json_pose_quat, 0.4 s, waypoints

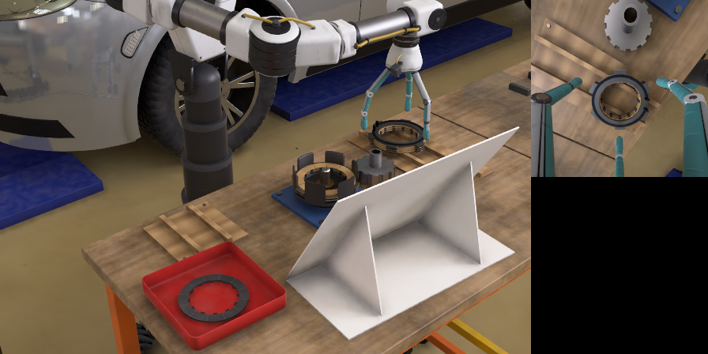R 475 222 74, 0 0 -100, -99 14 0, 159, tips 0 -86 199, 74 43 200, -74 43 200. Base. Camera 1372 -1108 906, -61 59 -53, 71 71 -3
{"arm": {"position": [0.475, 0.222, 0.074], "rotation": [0.001, 0.657, -0.754, 0.001], "gripper": 0.159, "thumb": [0.000, -0.086, 0.199], "index": [0.074, 0.043, 0.200], "middle": [-0.074, 0.043, 0.200]}, "base": [0.000, 0.000, 0.000]}

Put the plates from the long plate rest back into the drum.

{"arm": {"position": [0.472, 0.231, 0.020], "thumb": [0.000, -0.084, 0.199], "index": [0.073, 0.042, 0.200]}}
